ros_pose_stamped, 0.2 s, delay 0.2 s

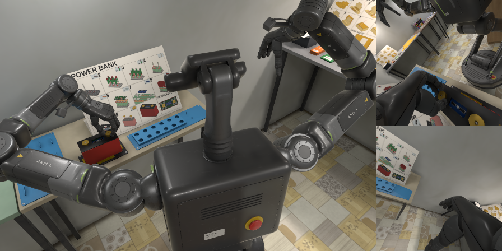R 360 -297 339, 0 0 -100, 100 0 0, 96, tips 15 -12 123, 21 106 124, 4 106 125, -13 107 122, -28 104 102. L 440 282 103, 0 -1 -100, 25 97 -1, 14, tips 18 -32 124, 24 -63 125, 6 -60 124, -10 -43 56, -22 -42 51. Base. Camera -308 160 761, 71 -18 -67, -27 -96 -2
right_pose: {position: {x: 0.3603, y: -0.2974, z: 0.3393}, orientation: {x: -0.707, y: -0.707, z: 0.000, w: 0.001}}
right_gripper: {position: 0.0960}
right_thumb: {thumb_x: 0.0149, thumb_y: -0.0120, thumb_z: 0.1231}
right_index: {index_x: 0.0211, index_y: 0.1057, index_z: 0.1242}
right_middle: {middle_x: 0.0039, middle_y: 0.1063, middle_z: 0.1253}
right_ring: {ring_x: -0.0125, ring_y: 0.1067, ring_z: 0.1216}
right_little: {little_x: -0.0281, little_y: 0.1044, little_z: 0.1022}
left_pose: {position: {x: 0.4403, y: 0.2821, z: 0.1032}, orientation: {x: 0.125, y: 0.992, z: -0.003, w: 0.001}}
left_gripper: {position: 0.0144}
left_thumb: {thumb_x: 0.0181, thumb_y: -0.0317, thumb_z: 0.1239}
left_index: {index_x: 0.0242, index_y: -0.0625, index_z: 0.1251}
left_middle: {middle_x: 0.0061, middle_y: -0.0597, middle_z: 0.1241}
left_ring: {ring_x: -0.0098, ring_y: -0.0427, ring_z: 0.0558}
left_little: {little_x: -0.0218, little_y: -0.0421, little_z: 0.0506}
base: {forward: 0.0000, left: 0.0000, turn_left: 0.000}

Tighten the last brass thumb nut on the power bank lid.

right_pose: {position: {x: 0.3597, y: -0.2978, z: 0.3393}, orientation: {x: -0.707, y: -0.707, z: -0.001, w: 0.002}}
left_pose: {position: {x: 0.4396, y: 0.2819, z: 0.1033}, orientation: {x: 0.105, y: 0.994, z: -0.004, w: 0.001}}
left_gripper: {position: 0.0000}
left_thumb: {thumb_x: 0.0129, thumb_y: -0.0575, thumb_z: 0.1130}
left_index: {index_x: 0.0218, index_y: -0.0476, index_z: 0.1201}
left_middle: {middle_x: 0.0065, middle_y: -0.0524, middle_z: 0.1211}
left_ring: {ring_x: -0.0102, ring_y: -0.0423, ring_z: 0.0559}
left_little: {little_x: -0.0213, little_y: -0.0417, little_z: 0.0509}
